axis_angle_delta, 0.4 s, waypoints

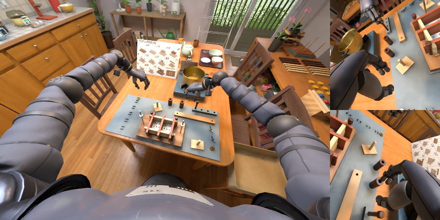R 624 -125 163, 1 1 -100, 43 90 1, 34, tips 15 22 124, 23 72 126, 6 71 125, -10 40 66, -21 39 60. L 663 205 201, 0 0 -100, -9 100 1, 30, tips 15 -24 124, 24 -69 126, 7 -69 125, -10 -40 66, -22 -39 59. Base. Camera 124 6 700, 59 5 -81, 8 -100 0

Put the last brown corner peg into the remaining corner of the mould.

right position: 2.1 -5.6 -2.3; rotation: -0.75 0.66 0.00 0.7; gripper: 3.4; thumb: 0.0 0.0 0.0; index: 0.0 0.0 0.0; middle: 0.0 0.1 0.0; ring: 0.0 0.0 0.0; little: 0.0 0.0 0.0
left position: 0.0 0.0 0.0; thumb: 0.0 0.0 0.0; index: 0.0 0.0 0.0; middle: 0.0 0.0 0.0; ring: 0.0 0.0 0.0; little: 0.0 0.0 0.0
